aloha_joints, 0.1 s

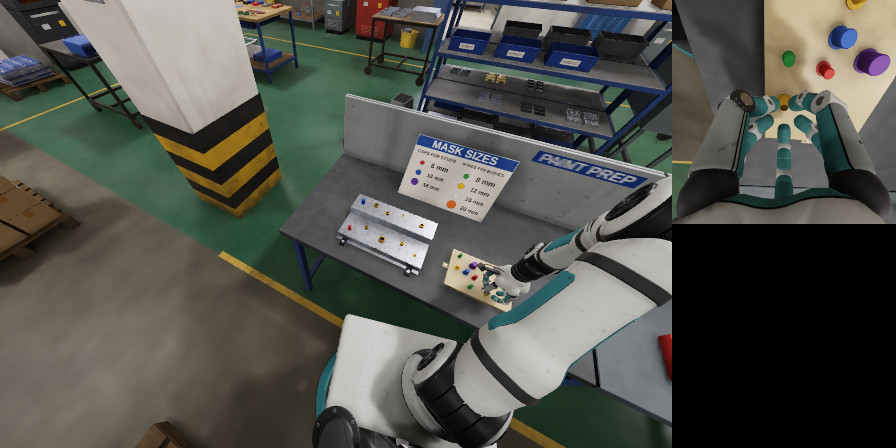R joints 38 37 116 0 27 26, 427 -285 63, 0 0 -100, 44 -90 0, 27, tips 0 -22 146, 21 -7 146, 12 18 146, -13 17 146, -21 -7 147. Torso joints 789. Base. Camera 13 202 866, 57 14 -81, 24 -97 0
[0.662, 0.642, 2.020, 0.004, 0.479, 0.446, 0.17, 0.000, -0.022, 0.146, 0.021, -0.007, 0.146, 0.012, 0.018, 0.146, -0.013, 0.017, 0.146, -0.021, -0.007, 0.147, 0.789, 0.000, 0.000, 0.000]

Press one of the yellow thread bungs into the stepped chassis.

[0.661, 0.641, 2.021, 0.003, 0.478, 0.448, 0.17, 0.000, -0.022, 0.146, 0.021, -0.007, 0.146, 0.012, 0.018, 0.146, -0.013, 0.017, 0.146, -0.021, -0.007, 0.146, 0.789, 0.000, 0.000, 0.000]
